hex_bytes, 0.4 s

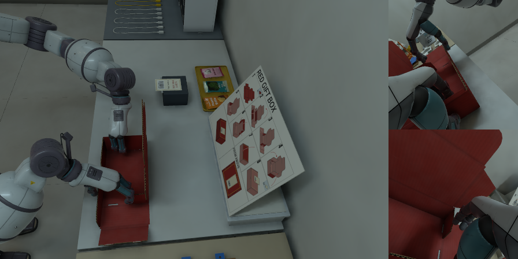R -200 871 424, 6 100 0, 99 -6 -11, 94, tips 21 2 154, 30 117 154, 6 115 154. L -215 917 660, 0 100 0, -11 0 99, 12, tips 23 -46 149, 30 -78 152, 6 -79 152. Base. Camera 953, 6 77 63, 100 -8 0

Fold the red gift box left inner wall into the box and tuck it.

8008008008008008002B77FA7E07F28008437FF800829808802834817800800800FFF7FC7D47FF7F78237FB7FE83B7F9800800800
